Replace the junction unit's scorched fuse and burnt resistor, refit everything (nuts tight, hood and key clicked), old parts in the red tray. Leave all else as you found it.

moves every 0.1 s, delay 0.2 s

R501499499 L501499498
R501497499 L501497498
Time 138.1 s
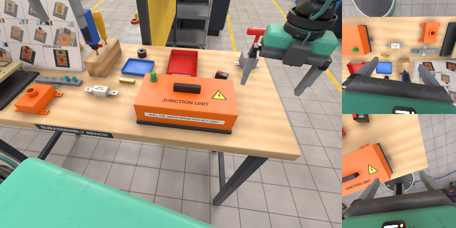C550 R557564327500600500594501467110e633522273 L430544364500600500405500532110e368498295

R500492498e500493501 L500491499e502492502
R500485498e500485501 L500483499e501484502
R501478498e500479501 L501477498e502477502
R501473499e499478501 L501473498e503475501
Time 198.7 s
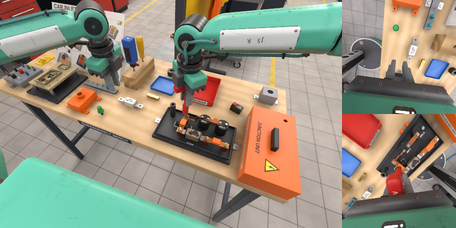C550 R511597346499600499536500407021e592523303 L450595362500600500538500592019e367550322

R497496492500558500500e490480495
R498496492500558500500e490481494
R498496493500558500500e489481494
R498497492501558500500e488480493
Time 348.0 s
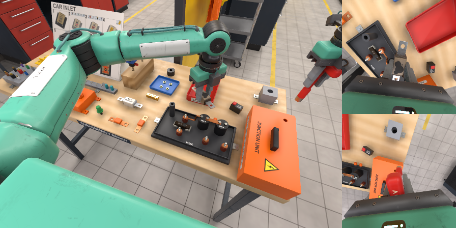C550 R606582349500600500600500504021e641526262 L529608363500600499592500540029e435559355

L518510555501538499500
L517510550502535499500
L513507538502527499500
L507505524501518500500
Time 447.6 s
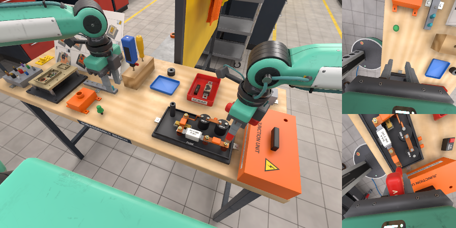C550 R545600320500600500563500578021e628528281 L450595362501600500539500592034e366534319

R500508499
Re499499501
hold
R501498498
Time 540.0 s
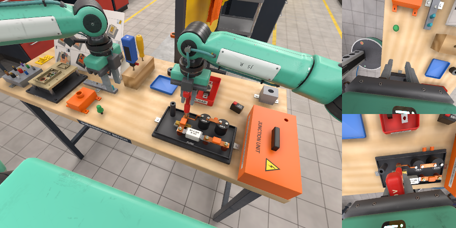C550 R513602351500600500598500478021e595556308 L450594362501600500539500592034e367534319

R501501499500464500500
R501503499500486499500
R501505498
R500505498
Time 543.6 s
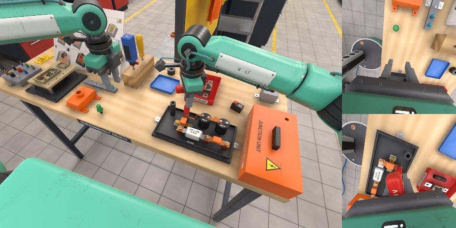C550 R514605352500600500496500600021e595562308 L450593362501600500539500592034e367533319

R501496500500453500500
R501499500500441500500
R500499499500439500500
R499498499500440500500
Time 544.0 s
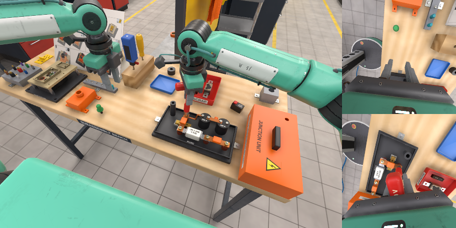C550 R514602352500600500474500596021e595560308 L450593362501600500539500592034e367533319

R499498499500440501500
R499498499500439501500
R500499498500439500500
R500499498501439500500
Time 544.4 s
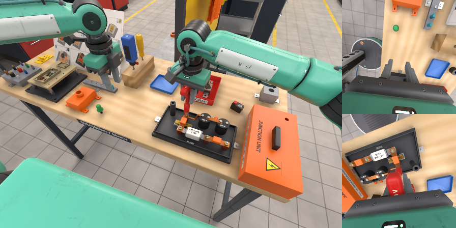C550 R513602352500600500409500541021e595559308 L450593362501600500539500592034e367533319

R500498498500439500500e499503500
R500498498500439500500
R500499497500439500500
R500499497500439500500
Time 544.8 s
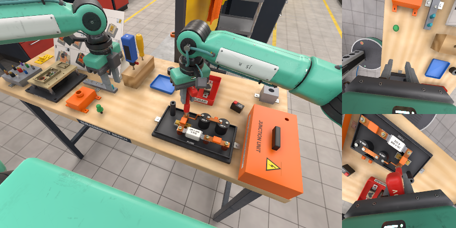C550 R513602352500600500411500454021e595558308 L450593362501600500539500592034e367533319

R501498498500440500500
R501498498500440500500
R501499497500439500500
R501499497500439500500
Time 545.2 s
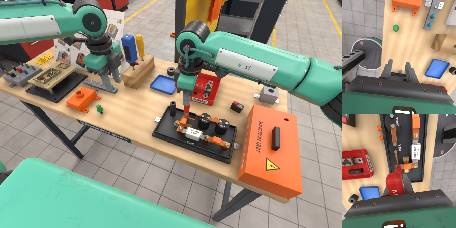C550 R513602352500600500479500402021e595558308 L450593361501600500539500592034e367534319

R502499498500439500500
R502498498499439500500
R502498498499439500500
R501498498500439500500
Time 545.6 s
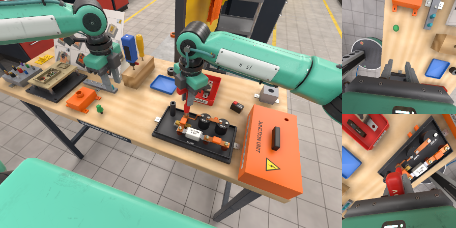C550 R513602352500600500563500422021e595557308 L450593362501600500539500592034e367534319

R501499499500439500500
R502499499500439500500
R502499499500443500500
R501501499500464500500
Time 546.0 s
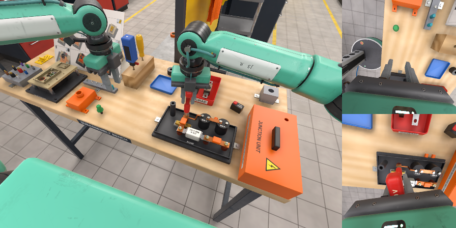C550 R514602351500600500600500500021e595556308 L450593362501600500539500592034e367534319

R501503499
R501505499500498500500
R501505498
R500503498
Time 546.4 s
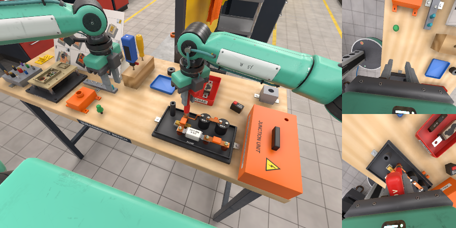C550 R514603352500600500586500552021e595556308 L450593362501600500539500592034e367534319

hold
hold
hold
R500499498501523500500e499507500
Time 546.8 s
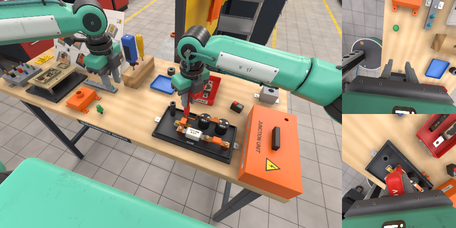C550 R514605352500600500586500552021e596557308 L450593362501600500539500592034e367534319

R500499498501548500500
R500499498500559501500
R500499498500559501500
R499499498500559500500
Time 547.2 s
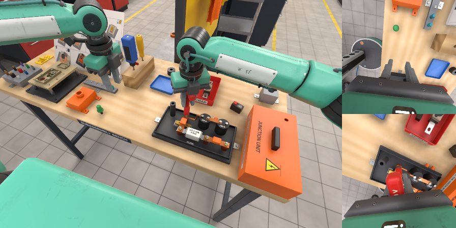C550 R514605351500600500599500510021e595559308 L450594362501600500539500592034e367534319

R499499499500559500500
R499499499500559501500
R500499499500559501500
R500499499500559501500
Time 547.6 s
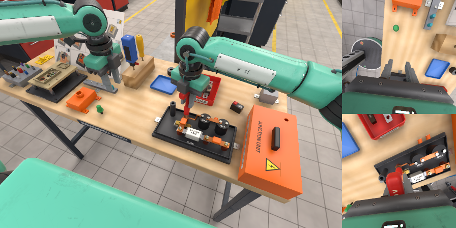C550 R513605352500600500572500431021e595560308 L450594361501600500539500592034e367534319

R500499499500560500500
R500499499500560500500
R500499499500559500500
R500499499500559501500
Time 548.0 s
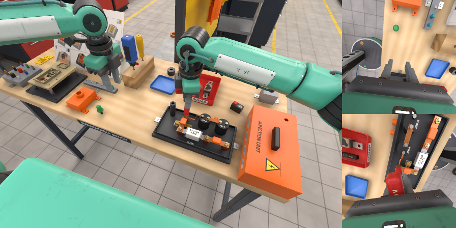C550 R513605352500600500494500400021e595561308 L450594361501600500539500592034e367534319

R501499499500559501500
R501499499500559501500
R501499499500560500500
R501499499500560500500
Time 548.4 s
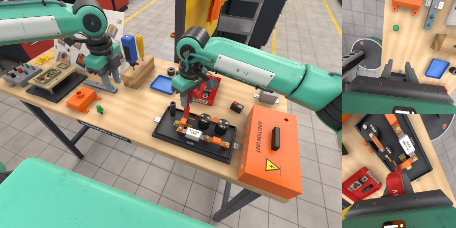C550 R513606352499600500420500440021e594562308 L450594361501600500539500592034e367534319

R501499499500559501500
R501499499500559501500
R501499499500559501500
R501499498500560500500
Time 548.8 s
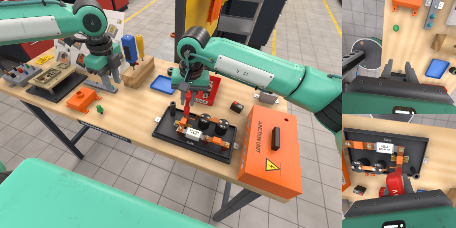C550 R513606352500600500402500522021e594564308 L450594362501600500539500592034e367534319

R501499498500560500500
R501499498500559501500
R501499498500556501500
R500499498500542501500
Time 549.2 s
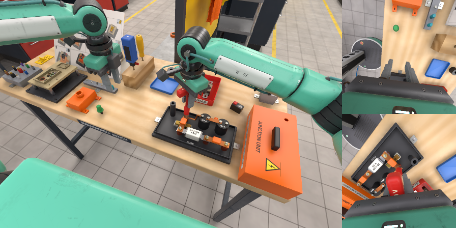C550 R514606352500600500454500589021e594565307 L450594362501600500539500592034e367534319

R500499498500526500500
R500499498500518500500
R500499498500515501500
R500499498500510501500
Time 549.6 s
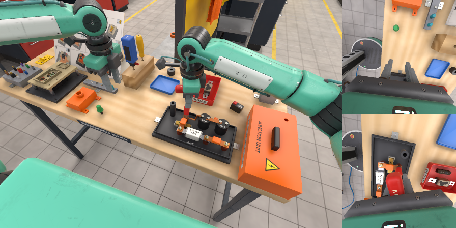C550 R514606352500600500506500600021e594567307 L450594362501600500539500592034e367534319

hold
hold
R500493499
R500489499500496500500
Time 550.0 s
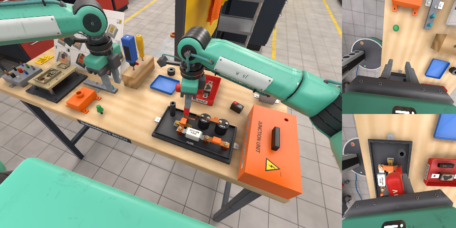C550 R514606352500600500518500598021e594568307 L450594362501600500539500592034e367534319

R500488499500476500500
R500491499501454501500
R501498499500443501500
R501499500500440500500
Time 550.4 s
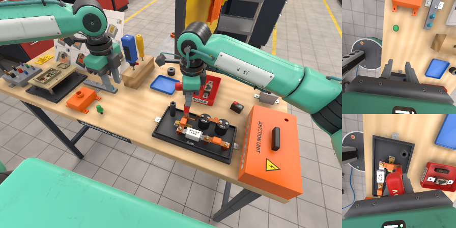C550 R514603352500600500494500600021e594566308 L450594361501600500539500592034e367534319

R500499500501440500500
R499499499501440500500
R500499499500440500500
R500498498500440500500
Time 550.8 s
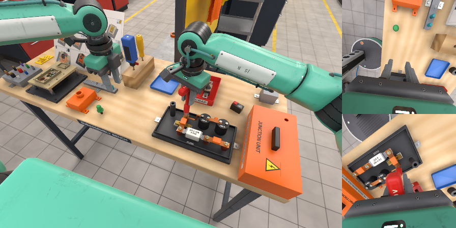C550 R513603352499600500420499560021e594563308 L450594362501600500539500592034e367534319

R500498498500440500500e498500501
R500499498500444500500
R500501499500465500500
R500503499500487500500
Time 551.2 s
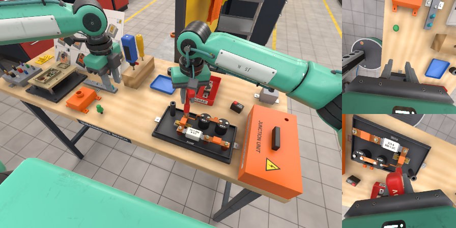C550 R513602352500600500405500468021e594561308 L450593361501600500539500592034e367533319

R500506498
R501506498
hold
R500500498500500501500
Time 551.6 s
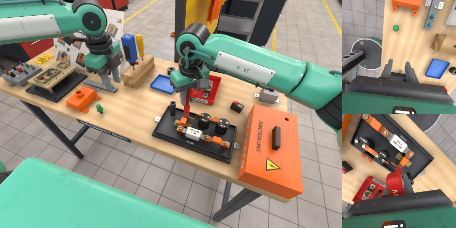C550 R513604352500600500409500457021e594562308 L450593362501600500539500592034e367533319

hold
hold
R500499499500510500500
R501499499500519500500
R501499499500524501500
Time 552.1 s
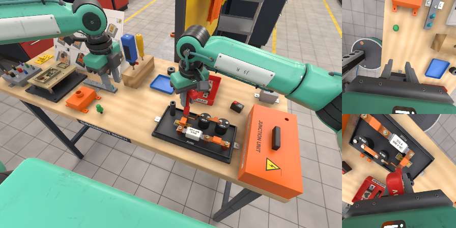C550 R513605352500600500410500457021e594562308 L450593361501600500539500592034e367533319

R501499499500525501500
R501499499500525501500
R500499499500525500500
R500499499500526500500
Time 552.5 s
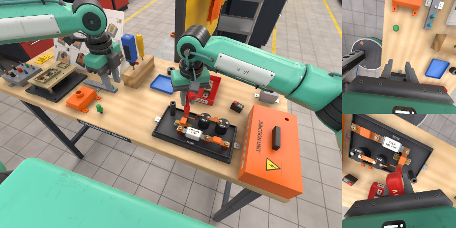C550 R513605352500600500401500486021e594563308 L450593362501600500539500592034e367533319

R500499499500525500500
R500499499500520500500
R500499499500514500500
R500499499500511500500
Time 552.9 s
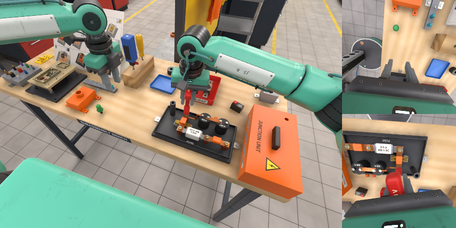C550 R513605353499600500402499520022e594563308 L450593362501600500539500592034e367533319

R500499499500511500500
R500499499500498500500
hold
hold
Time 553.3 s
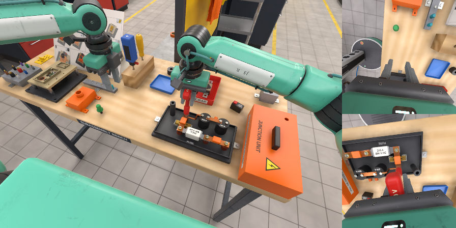C550 R513605353499600500406499534022e594564308 L450593362501600500539500592034e367533319

hold
hold
R501493499
R501486499501500501500
R501478499
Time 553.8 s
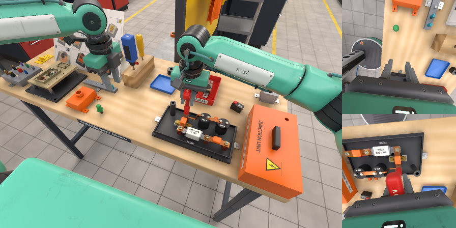C550 R513605353500600500404500529021e594563308 L450593362501600500539500592034e367533319

R505475500501498500500
R524478507500489500500
R544485514500480500500
R558492518500475500500
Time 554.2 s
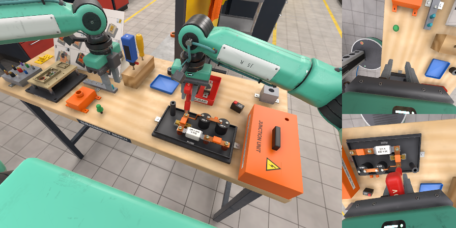C550 R514597353499600501404499528021e595559308 L450593361501600500539500592034e367533319

R561495519500474500500
R562496520500473500500
R561496520500472499500
R561497520500472499500
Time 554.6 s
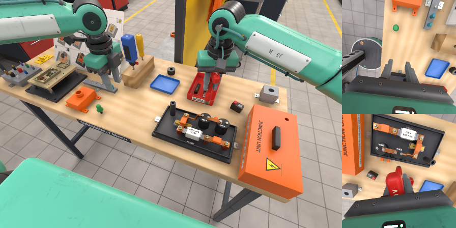C550 R538593361498600500400499491021e610557300 L450593362501600500539500592034e366533319

R561497519500472500500
R562496519500472500500
R562496520501472500500
R562496520501472500500
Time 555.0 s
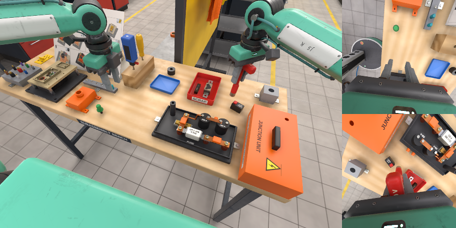C550 R561593369499600500410499456021e617555296 L450593362501600500539500592034e367534319

R561496519500473500500
R559496519500474499500
R555496517500475499500
R542497513501480500500
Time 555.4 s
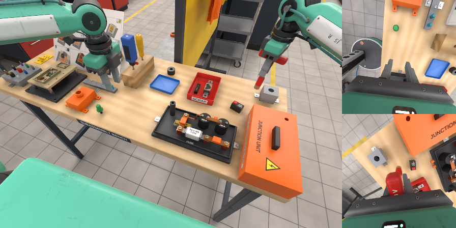C550 R587591378498600500435498424021e622553292 L450593362501600500539500592034e366534319

R528497508501487500500
R514498503500493499500
hold
hold
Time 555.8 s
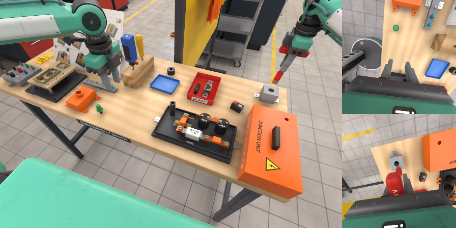C550 R605591384498600500459499409021e621551293 L450593361501600500539500592034e366534319

hold
hold
hold
R500505499e498500501 Le502493503
R500512499501500500500
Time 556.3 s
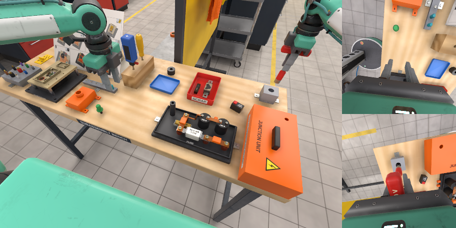C550 R607591384499600499461499408021e620551293 L450593361501600500539500592034e366534319

R500517499
R500519498
R500516499
R501513498
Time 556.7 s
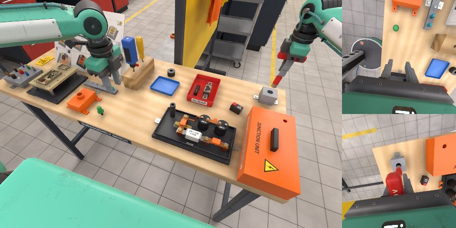C550 R606598385499600500461500408021e621554293 L450595362501600500539500592034e366534319

R501507498
hold
hold
hold
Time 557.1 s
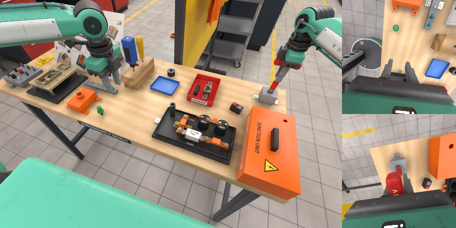C550 R606604385499600500461500408021e621557292 L450595361501600500539500592034e366534319

hold
R500499498
R500500498
R500502498
R501503498
R501504498
R501504499
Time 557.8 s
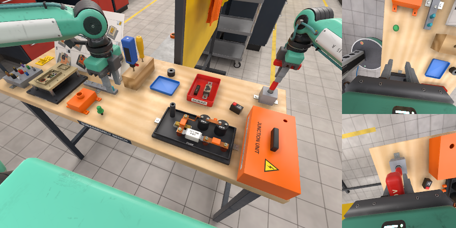C550 R606604385499600500461500408021e621558292 L450595361501600500539500592034e366534319

R500504499
R500503498
R500504498
R500504498
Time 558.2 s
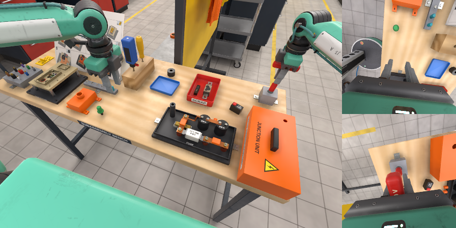C550 R607606385499600500461500408021e621559292 L450595361501600500539500592034e366534319

R500504498
R500504498
R501504498
R501504499
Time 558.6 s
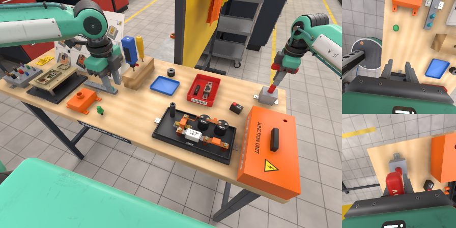C550 R606609385499600500461500408021e622560292 L450595361501600500539500592034e366534319

R500504499
R500504498
R500504498
R501504498
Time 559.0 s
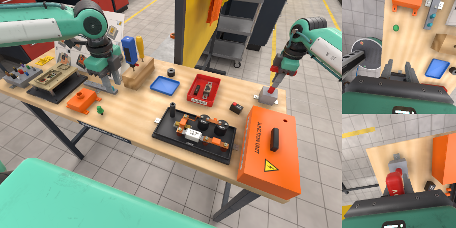C550 R606611385499600500461500408021e621561292 L450595361501600500539500592034e366534319

R500504499
R500504499
R500504498
R500504498
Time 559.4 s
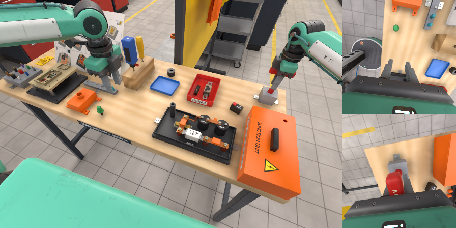C550 R606614385499600500461500408021e621562292 L450595361501600500539500592034e366534319

R501502498
hold
hold
R500500499500500500523
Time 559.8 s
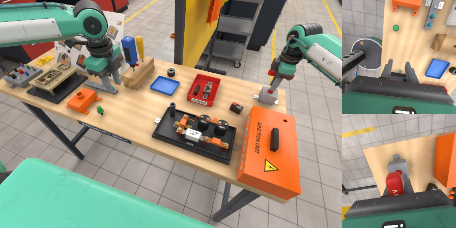C550 R606615385499600500461500408021e621563292 L450595361501600500539500592034e366534319

hold
hold
hold
hold
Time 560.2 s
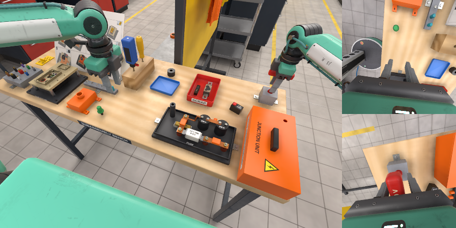C550 R606616385499600500461500408044e621563292 L450595362501600500539500592034e366534319

hold
hold
R501488498
R501475498
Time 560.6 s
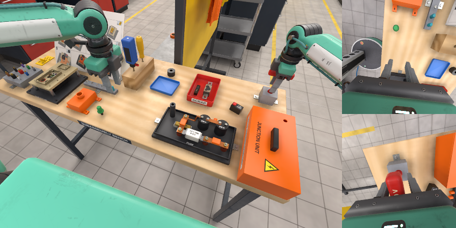C550 R606616385499600500461500408044e621563292 L450595361501600500539500592034e366534319

R500461499
R500452498
R500443498500501500500
R498441493500505500490
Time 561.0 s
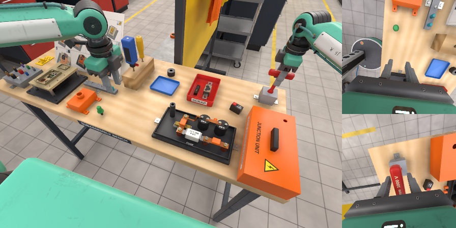C550 R606604385499600500461500408044e622559292 L450595361501600500539500592034e366534319

R491455475500517500500
R485476456500529500500
R481499444500537500500
R479514441500540500500
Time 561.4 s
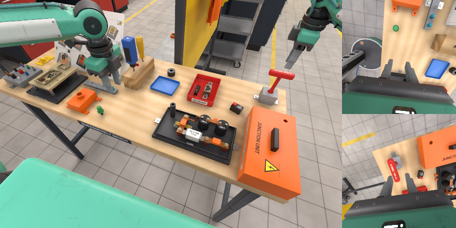C550 R603583375500600500441500419034e628549287 L450595361501600500539500592034e367534319

R478521440500541500500
R477522440500542501500
R476522439499542501500
R477521439499541501500
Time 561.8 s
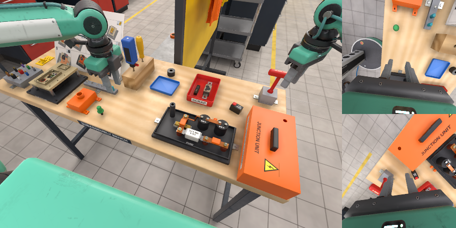C550 R595589354500600501409501459034e638553276 L450595362501600500539500592034e366534319

R478520442500539501500
R480519447500536501500
R484515458499528501500
R489510472499519501500e505503490
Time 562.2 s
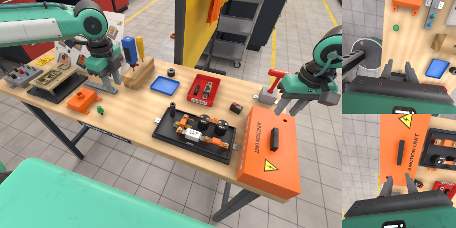C550 R585597331500600502401500516034e646559263 L450595362501600500539500592034e366534319

R494505486499510501500
R498502494
hold
R500499498500500500500
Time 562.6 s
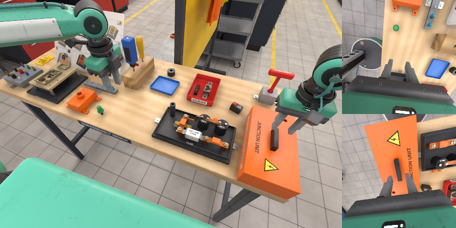C550 R581601321500600501408499539034e649561258 L450595362501600500539500592034e366534319

R500499499
R500500499
R500507498
R501515497
R502522497
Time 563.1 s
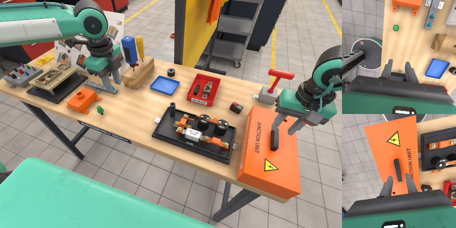C550 R581602321500600501408499539034e649562258 L450595362501600500539500592034e366534319

R501524498
R500522499
R500517499
R500509499
